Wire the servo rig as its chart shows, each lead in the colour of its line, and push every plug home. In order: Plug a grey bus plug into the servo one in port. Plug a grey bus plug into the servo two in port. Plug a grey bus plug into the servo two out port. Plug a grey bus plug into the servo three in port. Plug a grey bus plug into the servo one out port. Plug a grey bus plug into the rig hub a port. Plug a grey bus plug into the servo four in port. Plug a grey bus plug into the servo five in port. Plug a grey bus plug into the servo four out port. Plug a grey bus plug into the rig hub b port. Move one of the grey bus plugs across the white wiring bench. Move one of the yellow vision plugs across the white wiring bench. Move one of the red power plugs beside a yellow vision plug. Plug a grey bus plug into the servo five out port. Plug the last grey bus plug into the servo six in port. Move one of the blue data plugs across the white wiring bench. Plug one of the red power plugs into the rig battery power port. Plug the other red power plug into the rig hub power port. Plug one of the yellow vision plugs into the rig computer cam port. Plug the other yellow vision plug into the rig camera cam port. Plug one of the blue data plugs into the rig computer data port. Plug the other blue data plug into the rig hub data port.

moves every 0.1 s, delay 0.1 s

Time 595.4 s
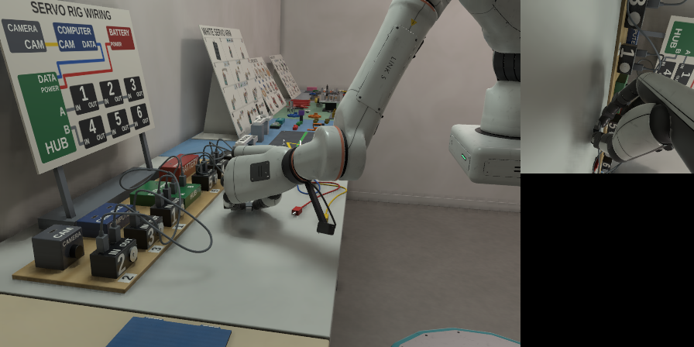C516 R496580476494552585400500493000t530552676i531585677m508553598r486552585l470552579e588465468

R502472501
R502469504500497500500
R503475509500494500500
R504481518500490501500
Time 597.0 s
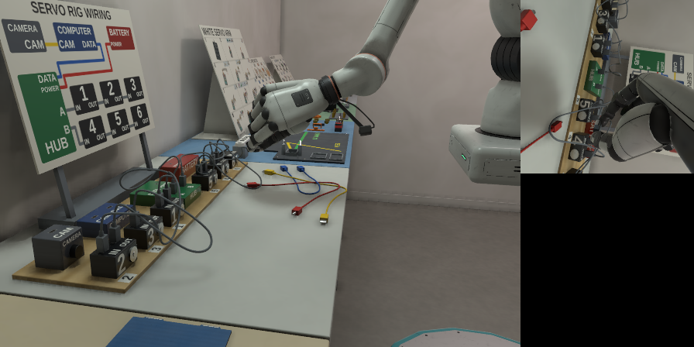C516 R499556515441560553430493429000t530552677i531586678m508553598r486552585l470552579e611427512

R501496527496489500500
R500496527496488499500
R500496526497488498500
R499496527498488497500
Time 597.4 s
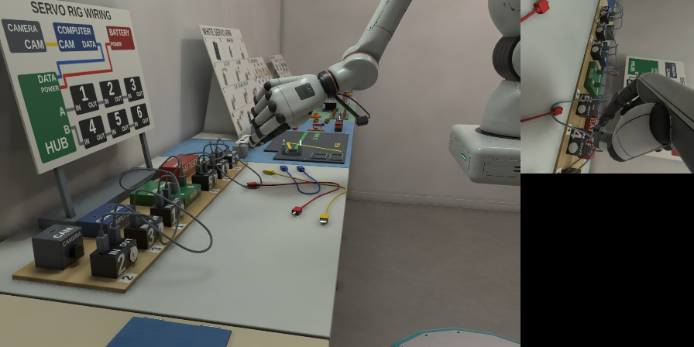C516 R499556524434563540442491419000t530552677i531586678m508553598r486552585l470552579e612426519

R499495526500488495500
R499496526502487494500
R497497528502486496500
R497499532500485497500
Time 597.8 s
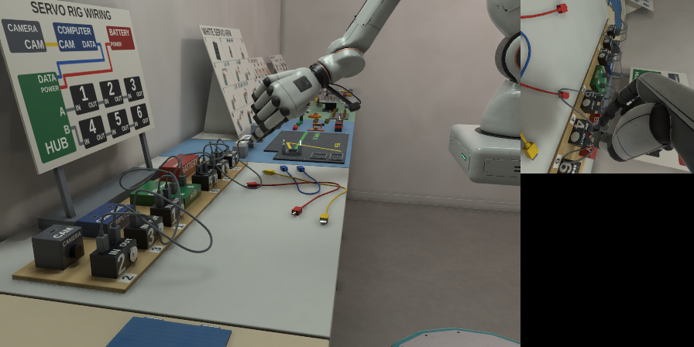C516 R498555534432567528459496409000t530552677i531586678m508553598r486552585l470552579e613427527

R498502536498484499500
R498505538496483501500
R497506536496483501500
R497506533497482501500
